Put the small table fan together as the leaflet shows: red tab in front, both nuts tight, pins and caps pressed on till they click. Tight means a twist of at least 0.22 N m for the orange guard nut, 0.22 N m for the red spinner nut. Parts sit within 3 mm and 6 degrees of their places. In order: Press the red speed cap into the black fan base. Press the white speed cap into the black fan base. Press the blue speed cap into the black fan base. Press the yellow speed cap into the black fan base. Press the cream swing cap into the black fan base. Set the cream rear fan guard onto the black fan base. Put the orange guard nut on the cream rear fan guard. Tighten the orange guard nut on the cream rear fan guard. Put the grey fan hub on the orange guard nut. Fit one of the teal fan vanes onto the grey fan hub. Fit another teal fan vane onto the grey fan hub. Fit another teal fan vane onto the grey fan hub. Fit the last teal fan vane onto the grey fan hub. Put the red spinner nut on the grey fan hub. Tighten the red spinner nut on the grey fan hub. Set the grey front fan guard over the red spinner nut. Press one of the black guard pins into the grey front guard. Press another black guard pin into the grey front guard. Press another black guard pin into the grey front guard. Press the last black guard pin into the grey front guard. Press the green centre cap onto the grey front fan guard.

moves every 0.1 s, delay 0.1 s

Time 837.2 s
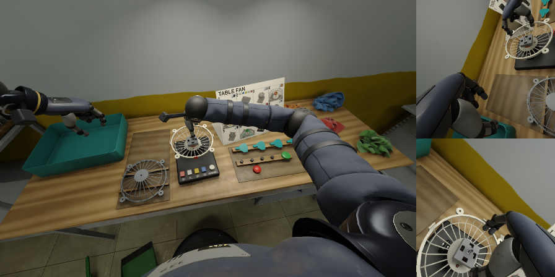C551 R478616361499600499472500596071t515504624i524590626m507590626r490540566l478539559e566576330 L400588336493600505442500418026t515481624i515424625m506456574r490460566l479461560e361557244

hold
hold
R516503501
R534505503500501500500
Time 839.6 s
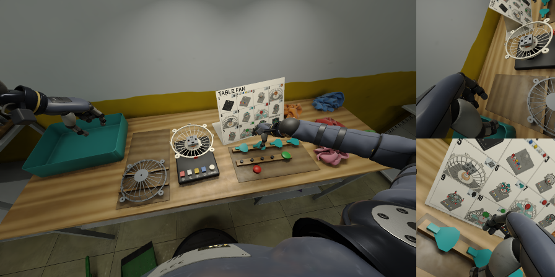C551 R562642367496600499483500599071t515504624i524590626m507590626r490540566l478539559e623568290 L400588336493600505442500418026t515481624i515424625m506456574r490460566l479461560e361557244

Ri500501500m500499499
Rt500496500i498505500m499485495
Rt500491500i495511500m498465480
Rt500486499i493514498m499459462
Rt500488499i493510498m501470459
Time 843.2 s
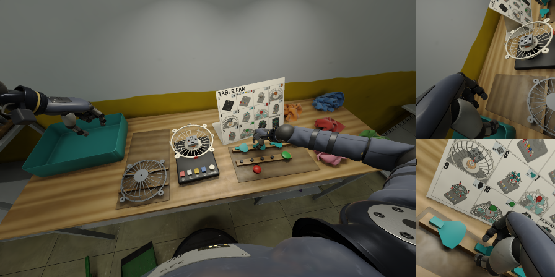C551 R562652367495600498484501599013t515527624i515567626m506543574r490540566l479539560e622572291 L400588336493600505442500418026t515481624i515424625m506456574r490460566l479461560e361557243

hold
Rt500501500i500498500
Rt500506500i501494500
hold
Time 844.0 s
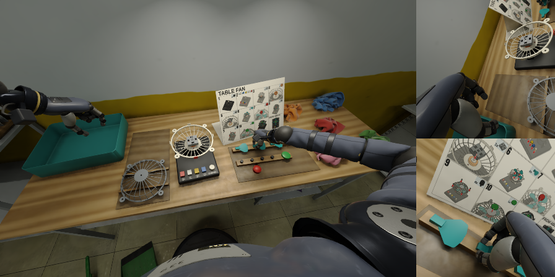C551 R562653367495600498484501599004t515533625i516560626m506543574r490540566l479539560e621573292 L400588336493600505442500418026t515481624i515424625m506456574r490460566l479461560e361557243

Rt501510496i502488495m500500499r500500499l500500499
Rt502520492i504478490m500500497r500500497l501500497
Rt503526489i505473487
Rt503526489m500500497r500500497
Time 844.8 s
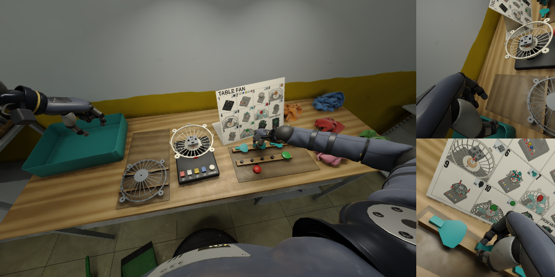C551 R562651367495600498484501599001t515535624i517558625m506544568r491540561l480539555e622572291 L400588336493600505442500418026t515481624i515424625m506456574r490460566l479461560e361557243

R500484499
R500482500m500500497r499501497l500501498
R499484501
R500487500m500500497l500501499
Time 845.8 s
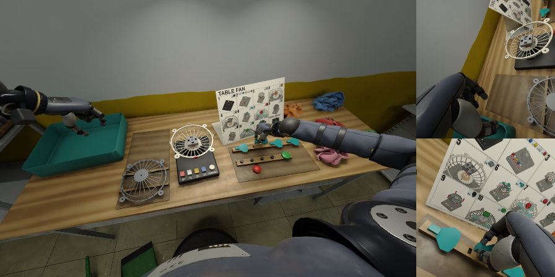C551 R562642367495600498484501599001t515535624i517558625m507545563r490541557l478541551e623569290 L400588336493600505442500418026t515481624i515424625m506456574r490460566l479461560e361557243

R482482500500490500500t505526489r500502499l500501500
R467476500500481499500
R451477500501472499500e488501520
R442478500501467499500e482501528
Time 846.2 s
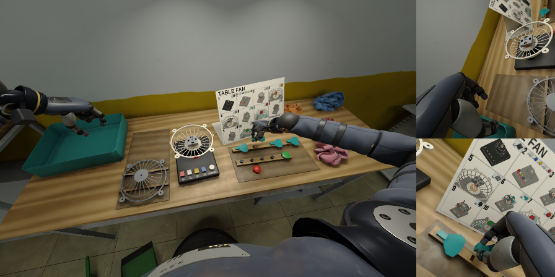C551 R555636367496600497470501595001t515535624i517558625m507545563r490543556l478542551e622568292 L400588336493600505442500418026t515481624i515424625m506456574r490460566l479461560e360557244

R440479500500465499500
R440480499500465499500
R439482499501465500500
R439484499501464500500
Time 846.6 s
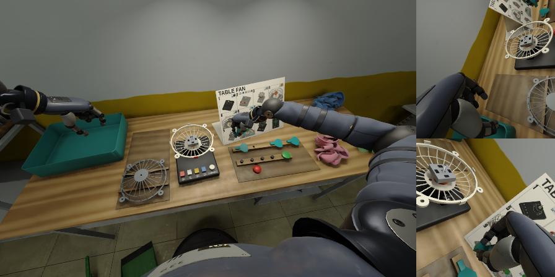C551 R530627367499600497428501569001t515535624i517558625m507545563r490543556l478542551e612569305 L400588336493600505442500418026t515481624i515424625m506456574r490460566l479461560e361557243

R439486499501464500500
R438489499502464500500
R437491499502464500500e442503532
R438493499501464501500e435501529
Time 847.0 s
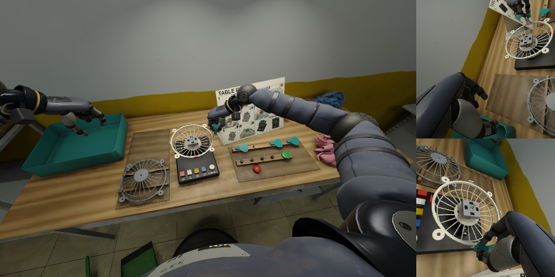C551 R503621366501600498403501523001t515535624i517558625m507545563r490543556l478542551e593572321 L400588336493600505442500418026t515481624i515424625m506456574r490460566l479461560e361557243

R440496499501465501500
R454506499502473501500
R475518499501485501500
R492519500501495500500
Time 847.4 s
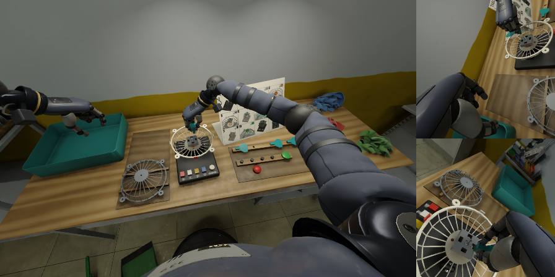C551 R479621366500600500403500475001t515535624i517558625m507545563r490543556l478542551e566574330 L400588336493600505442500418026t515481624i515424625m506456574r490460566l479461560e361557243

R499510500501499500500
hold
R501500500
hold
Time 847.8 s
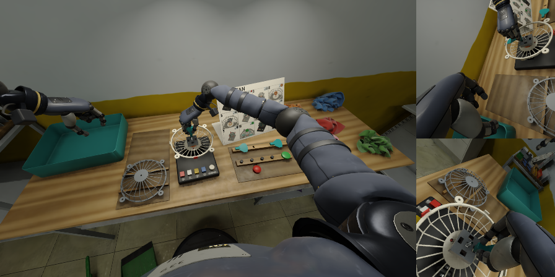C551 R476626366500600500405500470001t515535624i517558625m507545563r490543556l478542551e562576330 L400588336493600505442500418026t515481624i515424625m506456574r490460566l479461560e360557243

R500501501497503501500
R501504503494508502500t505526488
R501505503494509502500
R501504502
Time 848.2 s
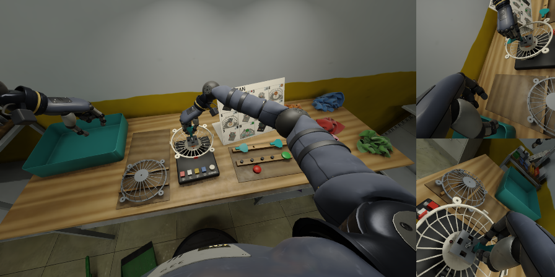C551 R477627367498600495403497477001t516535624i517558625m507545563r490543556l478542551e562578330 L400588336493600505442500418026t515481624i515424625m506456574r490460566l479461560e361557243

R500503500
R500504500
R500503500
R500502500
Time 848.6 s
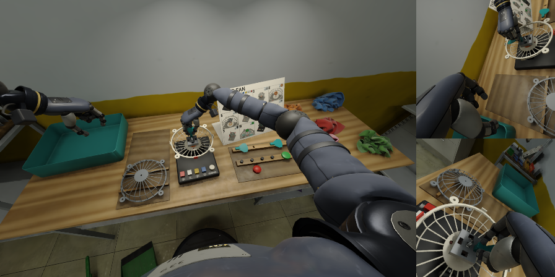C551 R477629367498600494402497479001t516535624i517558625m507545563r490543556l478542551e562579329 L400588336493600505442500418026t515481624i515424625m506456574r490460566l479461560e361557243

hold
hold
hold
R500501499
R500503500
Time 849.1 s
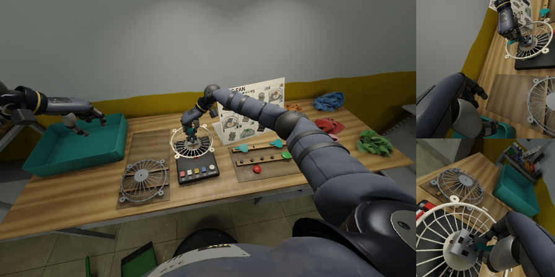C551 R477629367498600494402497479001t516535624i517558625m507545563r490543556l478542551e562579329 L400588336493600505442500418026t515481624i515424625m506456574r490460566l479461560e361557243

R501504500
R500504500
hold
hold
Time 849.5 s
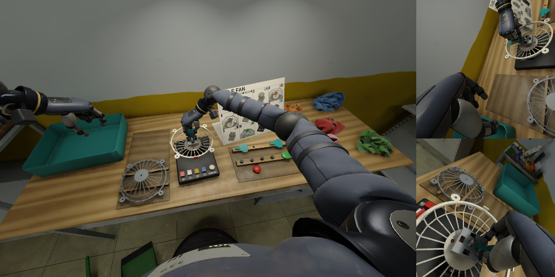C551 R477631367498600494402496479001t516535624i517558625m507545563r490543556l478542551e562580329 L400588336493600505442500418026t515481624i515424625m506456574r490460566l479461560e361557243

hold
Rt502514496i501486495
Rt500501500i500499500
Rt500498500i500501500
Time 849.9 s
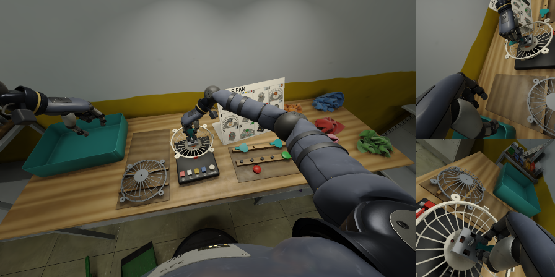C551 R477631367498600494402497479002t516534624i516558626m507545563r490543556l478542551e562580329 L400588336493600505442500418026t515481624i515424625m506456574r490460566l479461560e361557243

Rt500498500i501503500
Rt500497499i500503499
Rt500493500i499508500m500500502r500499502l500499501
Rt500489500i499512500m500497504r500496503l501498505
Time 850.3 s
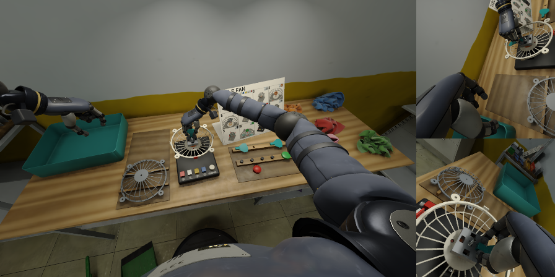C551 R477631367498600494402497479006t516532624i516561625m507545563r490543556l478542551e562580329 L400588336493600505442500418026t515481624i515424625m506456574r490460566l479461560e361557243

Ri499510500m500499507r500499505l500499503
Rm500500506r500499503l501498505
Rm500500506r500501505l500499504
Rm500500505r500499505
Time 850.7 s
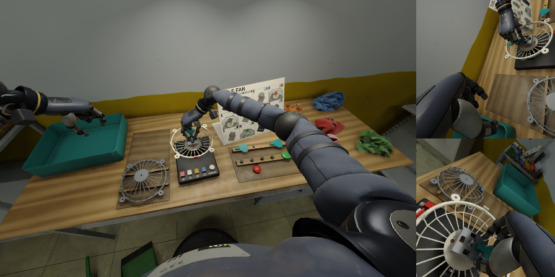C551 R477631367498600494402497479021t515522624i515572625m507544571r490541561l478539557e562580329 L400588336493600505442500418026t515481624i515424625m506456574r490460566l479461560e361557243

Rr500499505
Rr500500502l501500501
Rr500500501l501500501
R500497500
R501493500
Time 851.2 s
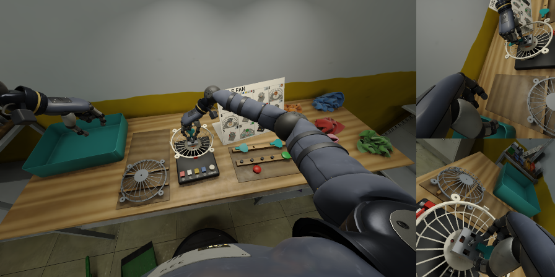C551 R477631367498600494402497479022t515521624i515573625m507543574r490540566l479539559e562579329 L400588336493600505442500418026t515481624i515424625m506456574r490460566l479461560e361557243

R505486501
R513480502500501500500e513488502
R527482506500503500500e525490498
R545492510500505500500e535495494
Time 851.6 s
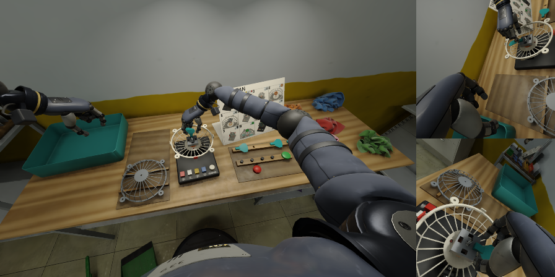C551 R479625367498600494402497480022t515521624i515573625m507543574r490540566l479539559e565577330 L400588336493600505442500418026t515481624i515424625m506456574r490460566l479461560e361557243

R557501513499506500500e540499489
R561504514499506500500e540500486
R560503514500506500500e537500485
R559503513500507500500e535497485
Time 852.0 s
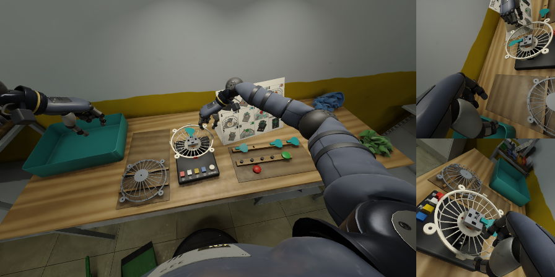C551 R501624372497600494401496488022t515521624i515573625m507543574r490540566l479539559e581575326 L400588336493600505442500418026t515481624i515424625m506456574r490460566l479461560e360557243

R559504512500509500500
R560504511500511499500
R561504509500514499500
R561505506500516500500
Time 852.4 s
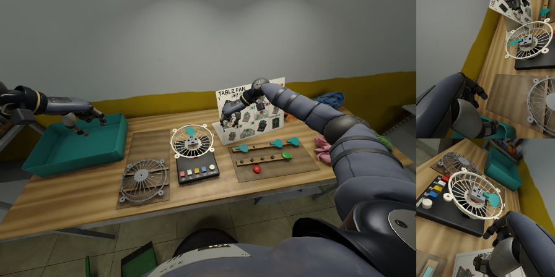C551 R530625378497600495400497504022t515521624i515573625m507543574r490540566l479539559e599574316 L400588336493600505442500418026t515481624i515424625m506456574r490460566l479461560e361557243

R560506504500519500500e534494473
R560506502500522499500e534490470
R561507501500525499500e532490469
R561507499500528499500e530489468
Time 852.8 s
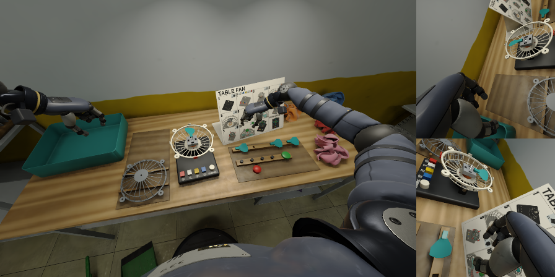C551 R552628380496600496404497529022t515521624i515573625m507543574r490540566l479539559e610572307 L400588336493600505442500418026t515481624i515424625m506456574r490460566l479461560e361557243

R560508497500530499500
R560508495500532499500
R560509494500534499500
R560509494499535499500
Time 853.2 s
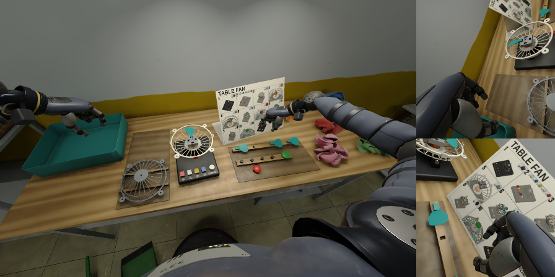C551 R582631379495600498430498572022t515521624i515573625m507543574r490540566l479539559e625565288 L400588336493600505442500418026t515481624i515424625m506456574r490460566l479461560e361557243

R559509494499534499500
R559510494499534499500
R547515495500528499500
R528522497500516499500
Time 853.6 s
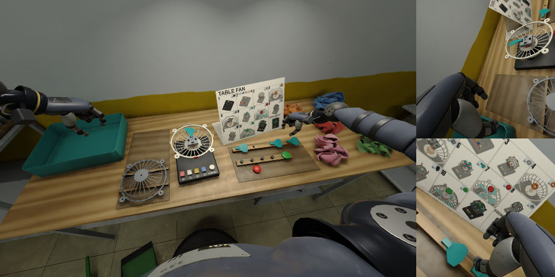C551 R607636376495600499473500596022t515521624i515573625m507543574r490540566l479539559e629561280 L400588336493600505442500418026t515481624i515424625m506456574r490460566l479461560e361557244

R511521499500507499500
R503511500
hold
hold
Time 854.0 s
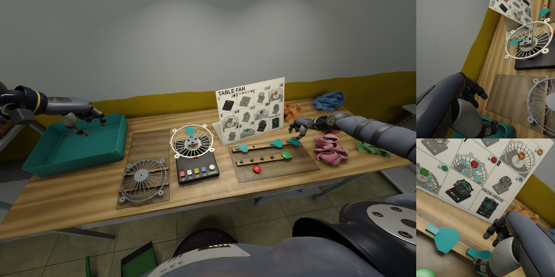C551 R612642375496600499484500599022t515521624i515573625m507543574r490540566l479539559e629562280 L400588336493600505442500418026t515481624i515424625m506456574r490460566l479461560e361557243

hold
hold
R499512499501501501500t500503500i500496500
R499524498501501502500t500504500
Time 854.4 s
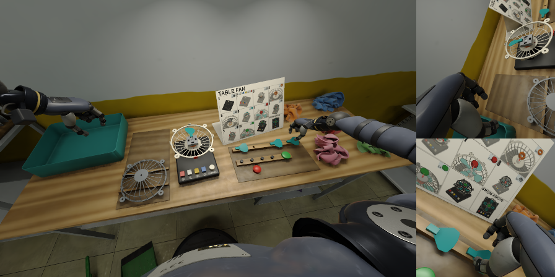C551 R612642375496600499483500599022t515521624i515573625m507543574r490540566l479539559e629562280 L400588336493600505442500418026t515481624i515424625m506456574r490460566l479461560e361557244

R499528498501501502500i500495500
R500523500t499500500i500499500
R500513500t500505499i501493498m500500499
Rt500501500i500499500m500500501
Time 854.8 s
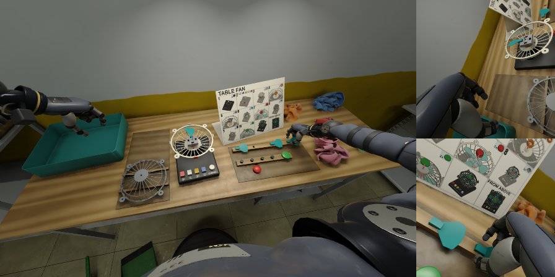C551 R611652375494600501485498599016t515525624i515568625m507543574r490540566l479539559e627566282 L400588336493600505442500418026t515481624i515424625m506456574r490460566l479461560e361557243

Rt500506499i500493499m499500500
Rt501515496i502486496m500500497r500500497l500500498
Rt499501501i499499501m500501500r499500500l500500501
Rt499499502i499500502m500500501r500500501l500500501
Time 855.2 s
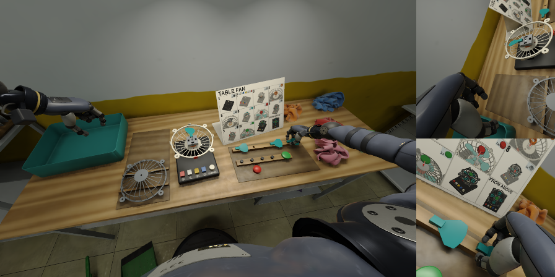C551 R611653375494600501485498599003t516533622i517558623m506543572r490540565l479539558e627566282 L400588336493600505442500418026t515481624i515424625m506456574r490460566l479461560e361557244

Rt500501500i500499500m500500501r500500501l500500501
Rt502517495i503482494m500500497r500501498l500500498
Rt503529489i505473488m500500497r500500497l501500497
Rt500502500i500499500m500500501r500500501l501500500
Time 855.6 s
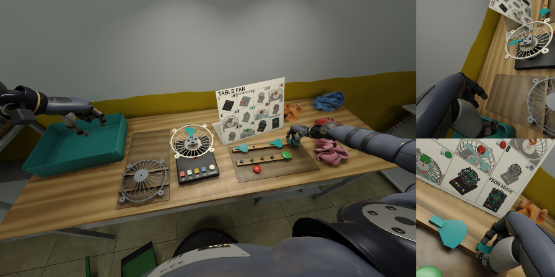C551 R611653375494600501485498599003t515533623i516558624m506543573r490540565l479539559e627566282 L400588336493600505442500418026t515481624i515424625m506456574r490460566l479461560e361557243

Rt501511497i501489496m500500501r500500499l501500500
Rt503520492i504480491m500500497r500501498l500501498
Rt503524490i504476489m500500497r500500497l500500497
Rt503524490i502475488m500500497r500500497
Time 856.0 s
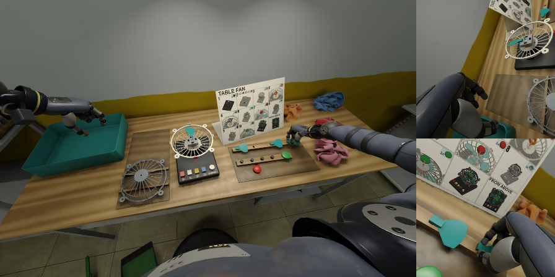C551 R612653375494600501485498599001t516535623i523558625m506544570r490541563l479540557e627566282 L400588336493600505442500418026t515481624i515424625m506456574r490460566l479461560e361557243

Rm500500497r500500497l500500498
R500500499l500501498
R502500500t505524490m500500497r500500497l501501498
R502497500i503476489m500500497r500501497l500501498
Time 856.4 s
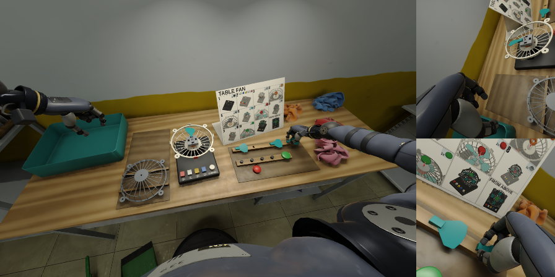C551 R611653375494600501485498599001t514535623i517557624m506544567r490541560l479540554e628566282 L400588336493600505442500418026t515481624i515424625m506456574r490460566l479461560e361557244

R501493500
R501488500
R500485500m500501498r499501499l500501498
R500484500
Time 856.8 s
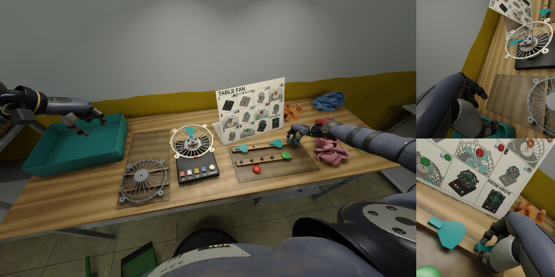C551 R612650375494600501485498599001t515535623i518557625m507544564r490542557l478541552e628564281 L400588336493600505442500418026t515481624i515424625m506456574r490460566l479461560e361557243

R500483500
R500485500
R499489500
R499494500
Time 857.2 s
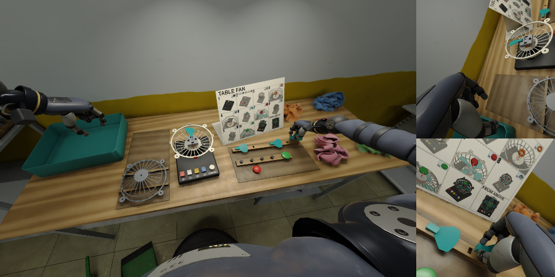C551 R611643375494600501485498599001t515535623i518557625m507545563r490542557l478542551e629562279 L400588336493600505442500418026t515481624i515424625m506456574r490460566l479461560e361557243

hold
hold
Rt507524490r500501499
R499498499
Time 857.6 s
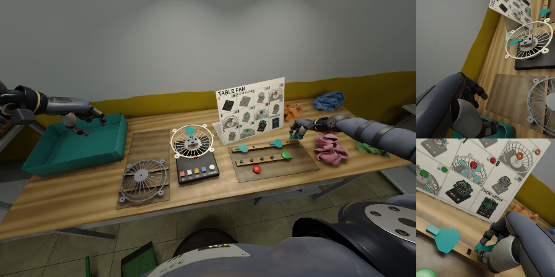C551 R611642375494600501485498599001t515535623i518557625m507545563r490542557l478542551e629562279 L400588336493600505442500418026t515481624i515424625m506456574r490460566l479461560e361557243

R489490498
R475482498500499500500
R457480496
R445483494499498499500
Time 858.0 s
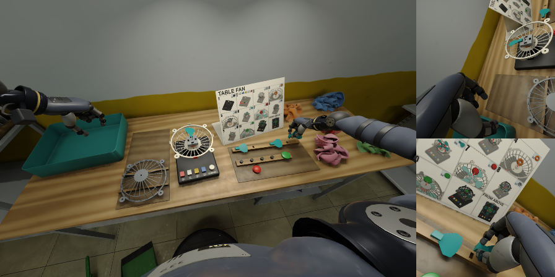C551 R606638374494600501484498599001t516535623i518557625m507545563r490543556l478542550e629560278 L400588336493600505442500418026t515481624i515424625m506456574r490460566l479461560e360557243

R439485494
R438485494500499499500e494505515
R438485494500498499500e492506518
R438486494
